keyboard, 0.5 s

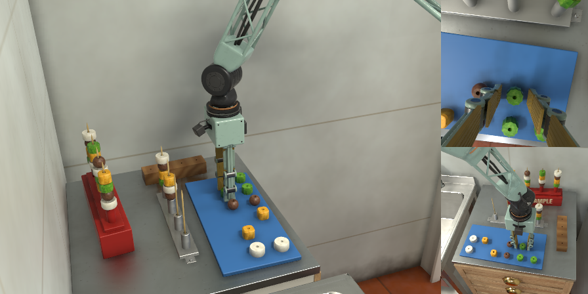R -7 752 1171, 0 100 0, -28 0 96, 52. Camera 1689, -1 47 88, 100 3 0

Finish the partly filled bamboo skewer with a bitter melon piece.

> f2 x26
